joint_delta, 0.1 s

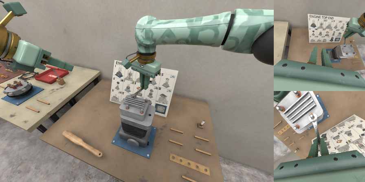R joints 124 10 -109 77 146 -99 131, 540 -33 284, 0 0 -100, 64 77 0, 10. L joints 100 70 -58 125 -115 88 -2, 493 236 404, 58 -40 -70, -57 -82 0, 15. Torso joints 266. Base. Head 0 41. Camera 181 1 569, 75 0 -66, 0 -100 0

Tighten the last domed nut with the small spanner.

R505499500508498499500490 L500499500500499501501500 B500500500
